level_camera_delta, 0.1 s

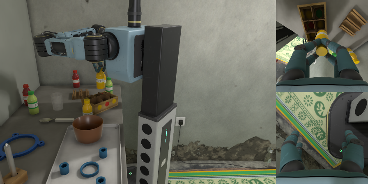R 180 928 1173, 20 97 -14, -56 0 -83, 112, tips 19 -66 131, 19 66 131, -19 66 131, -19 -66 131. L -214 337 1158, -1 100 1, -69 -1 72, 0, tips 20 5 131, 19 -8 131, -19 -8 131, -19 7 131. Base. Camera 1359, 1 38 93, 100 -3 0

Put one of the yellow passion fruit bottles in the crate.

R500500500t500500500i500500500m500500500r500500500 L552510481499489499500t499494497i500508496m500509496r500493497 B500500500
